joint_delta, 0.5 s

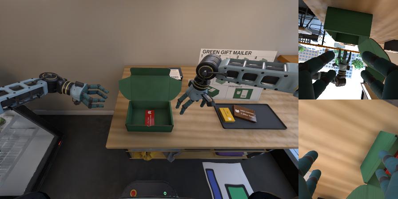R joints 106 50 -112 107 -83 77 123, 463 -199 935, 1 1 -100, -37 93 1, 99, tips 19 -58 131, 19 57 131, -19 58 131, -19 -58 131. L joints 86 65 -107 80 -17 72 -4, 484 220 964, -6 -91 -40, 99 0 -16, 44, tips 19 30 131, 19 -30 131, -19 -30 131, -19 30 131. Torso joints 685. Base. Head 0 50. Camera 131 1 1380, 64 0 -77, 0 -100 0

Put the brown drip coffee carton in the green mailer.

R512689464419479526064501t500500500i500500500m500500499r500500499 L500500500500500500501500t500500500i500500500m500501500r500499500 B500500500 E500500
